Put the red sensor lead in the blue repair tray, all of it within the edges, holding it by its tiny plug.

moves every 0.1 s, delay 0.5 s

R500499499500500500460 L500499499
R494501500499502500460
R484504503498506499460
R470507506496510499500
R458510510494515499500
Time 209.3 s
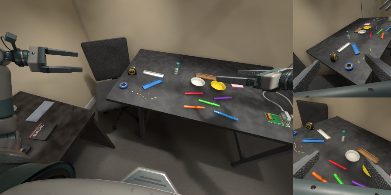C549 R599581355465553577592504539128e656600247 L417576376580537548548509413128e362610283

R449512512493518499460
R442514513492519499460
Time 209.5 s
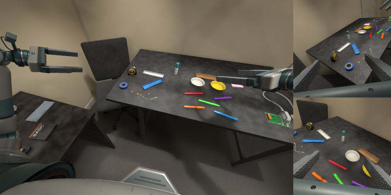C549 R599581355465553577592504539128e656600247 L417576376580537548548509413128e362610283

R439516513492519499471e451494586
R437518513492518499500e454480581
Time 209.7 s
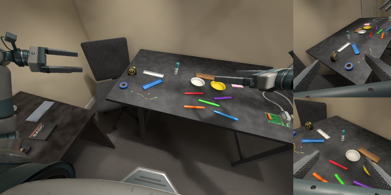C549 R596582356468554578593504535116e655600249 L417576376580537548548509413128e362610283

R437519513493518499500e456469575
R438521512493517499500e455465569
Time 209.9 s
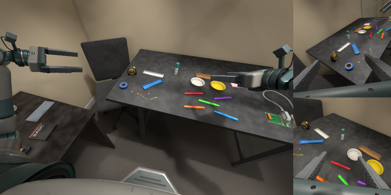C549 R589585358475557578596505527073e652602257 L417576376580537548548509413128e362610283

R438524512494515499500e453464563
R438527512494513499500e451463557
